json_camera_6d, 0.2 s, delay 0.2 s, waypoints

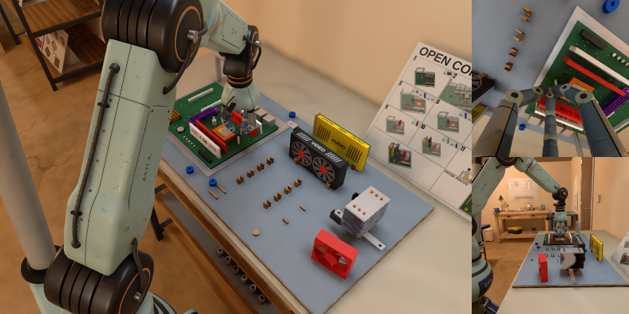R 16 -73 978, 4 70 72, -62 -55 57, 7, tips 0 -12 146, 9 5 146, -10 6 146. Base. Camera 726, -4 -70 -71
{"arm": {"position": [0.016, -0.073, 0.978], "rotation": [-0.786, 0.464, -0.408, -0.616, -0.546, 0.568], "gripper": 0.007, "thumb": [0.000, -0.012, 0.146], "index": [0.009, 0.005, 0.146], "middle": [-0.010, 0.006, 0.146]}, "base": [0.000, 0.000, 0.000]}

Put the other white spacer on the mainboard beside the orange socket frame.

{"arm": {"position": [0.007, -0.075, 0.986], "rotation": [-0.779, 0.468, -0.417, -0.626, -0.545, 0.558], "gripper": 0.000, "thumb": [0.000, -0.006, 0.143], "index": [0.003, 0.000, 0.142], "middle": [-0.004, 0.002, 0.143]}, "base": [0.000, 0.000, 0.001]}
